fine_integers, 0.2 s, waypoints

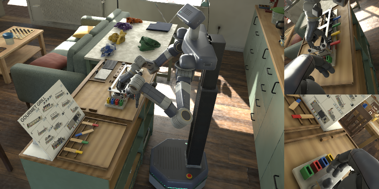R 467 44 130, 2 3 -100, 95 32 3, 38, tips 15 20 124, 24 73 126, 6 73 125, -10 40 64, -21 39 59. L 362 309 231, -1 0 -100, -26 97 0, 66, tips 15 -6 125, 24 -88 126, 6 -87 125, -10 -40 66, -21 -39 59. Base. Camera 260 1539 1154, 4 -82 -58, -100 -7 3
46675,4428,12978,18290,25501,548,3775,1496,2039,12424,2383,7327,12584,597,7300,12521,-977,4045,6413,-2118,3922,5949,36211,30896,23103,4127,-31087,11,6642,1463,-602,12455,2378,-8751,12574,611,-8735,12536,-977,-4014,6615,-2104,-3884,5930,0,0,0

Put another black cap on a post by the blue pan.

46722,1681,17876,18283,25498,566,3772,1520,2069,12428,2380,7334,12581,593,7308,12517,-980,4046,6497,-2087,3930,5964,36217,30885,23106,4127,-31088,6,6637,1483,-524,12453,2375,-8768,12573,603,-8675,12526,-986,-4037,6572,-2079,-3875,5925,-18,70,1
